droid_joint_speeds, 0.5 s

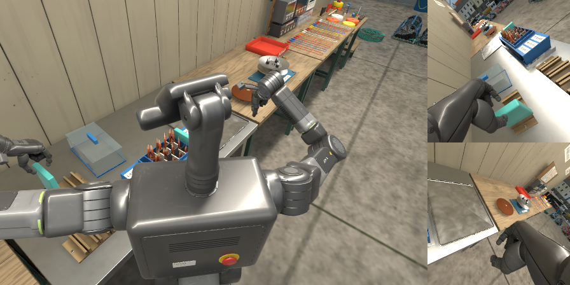R joints 62 50 -41 105 49 -95 45, 523 -297 1122, 0 0 -100, 98 -18 0, 14, tips 15 27 124, 15 67 125, 6 44 74, -10 40 66, -21 39 59. L joints 42 103 -55 95 132 -56 -65, 336 513 1047, 0 0 -100, -71 71 0, 19, tips 14 -23 124, 15 -70 125, 7 -43 74, -10 -41 66, -22 -39 59. Torso joints 379. Base. Camera -325 55 1753, 72 -16 -68, -15 -99 7

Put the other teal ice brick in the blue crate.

[0.00, 0.00, 0.00, 0.00, 0.00, 0.00, 0.00, 0.86, 0.000, 0.000, 0.000, 0.000, 0.000, 0.000, 0.000, 0.000, 0.000, 0.000, 0.000, 0.000, 0.000, 0.000, 0.000, -0.03, -0.02, -0.11, 0.03, 0.01, 0.16, -0.04, 0.80, 0.000, 0.000, 0.000, 0.000, 0.000, 0.000, 0.000, 0.000, 0.000, 0.000, 0.000, 0.000, 0.000, 0.000, 0.000, 0.000, 0.000, 0.000, 0.000]
